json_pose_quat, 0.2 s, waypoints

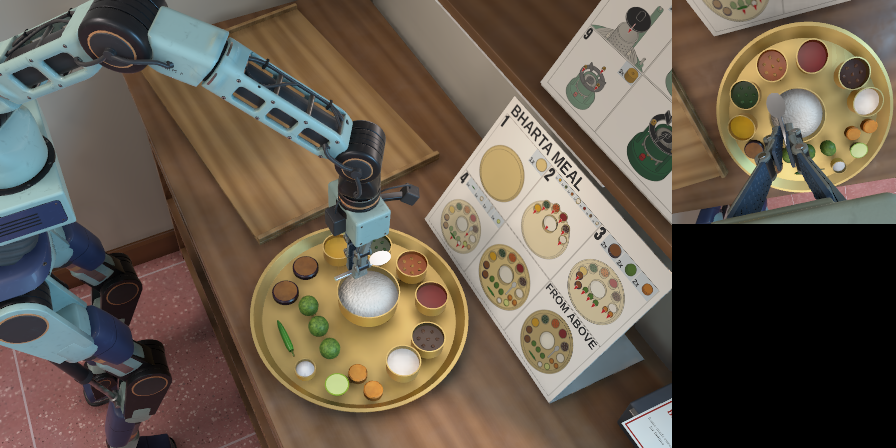R 509 -361 101, 0 2 -100, 5 -100 -2, 7. Base. Camera 181 -1020 1151, 25 56 -79, 91 -41 -1
{"arm": {"position": [0.509, -0.361, 0.101], "rotation": [0.008, -1.000, -0.026, -0.002], "gripper": 0.007}, "base": [0.000, 0.000, 0.000]}

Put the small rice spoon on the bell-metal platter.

{"arm": {"position": [0.494, -0.413, 0.100], "rotation": [0.007, -1.000, -0.013, -0.005], "gripper": 0.000}, "base": [0.000, 0.000, 0.001]}
